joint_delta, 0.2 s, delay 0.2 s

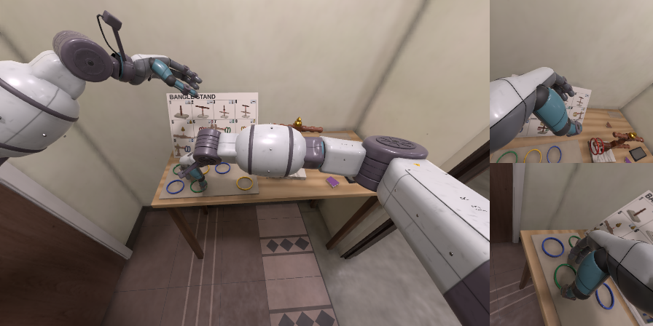R joints 105 16 -90 104 50 -61 45, 642 233 43, 0 0 -100, 65 76 0, 68, tips 21 14 153, 34 102 154, 9 102 154. L joints 85 62 -36 114 77 -54 74, 764 210 366, 15 -81 -57, -98 -18 0, 67, tips 21 -14 153, 34 -102 154, 9 -102 154. Torso joints 400. Base. Camera 230 6 555, 72 5 -70, 7 -100 0

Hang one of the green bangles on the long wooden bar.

R493500497497491504500499t500501500i500499500m500499500 L500500500500500500500501t500501500i500500500m500500500
